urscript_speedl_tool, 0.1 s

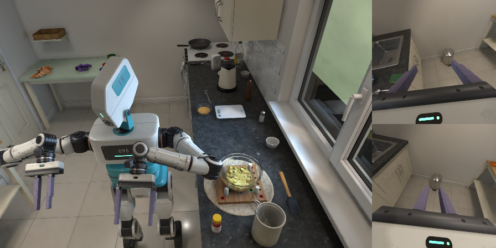R -579 802 556, 9 58 -81, -99 0 -11, 31. L -219 804 485, -5 58 -82, -100 0 6, 111. Base. Camera 2019, -2 61 79, 100 4 0

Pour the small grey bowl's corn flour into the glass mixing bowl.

speedl(in_tool([0.000, 0.000, 0.000, 0.00, 0.00, 0.00]), a=5) # right
rq_move(191) # right
speedl(in_tool([0.000, 0.000, 0.000, 0.00, 0.00, 0.00]), a=5) # left
rq_move(34) # left
set_base([-0.104, 0.000, 0.00])
